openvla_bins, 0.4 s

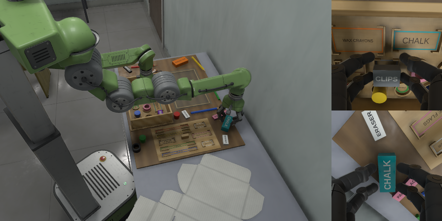R 296 39 1166, 0 67 74, -90 -32 29, 30, tips 19 -23 146, 18 23 147, -18 23 146, -18 -23 146. L -94 -84 1299, 0 67 75, 24 72 -65, 38, tips 19 27 147, 18 -27 147, -18 -28 147, -18 29 147. Base. Camera 964, 0 -67 -74

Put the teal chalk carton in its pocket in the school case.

128 137 140 129 129 127 91 128 126 128 128 130 128 128 130 128 128 126 128 127 136 137 128 128 128 77 128 128 128 128 128 128 128 129 128 128 127 127 128 128 128
